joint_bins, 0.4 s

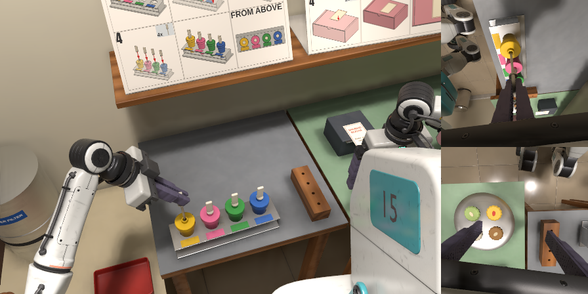R joints 122 40 -96 99 -63 101 -119, 422 -177 170, 0 0 -100, 0 100 0, 128. L joints 112 77 -82 99 128 -95 -45, 407 304 201, 12 -56 -82, 98 21 0, 6. Torso joints 208. Base. Camera -87 225 932, 66 -2 -75, -9 -99 -5

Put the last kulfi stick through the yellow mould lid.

128 128 128 128 128 128 128 255 111 140 123 143 121 147 118 0 128 128 128 128
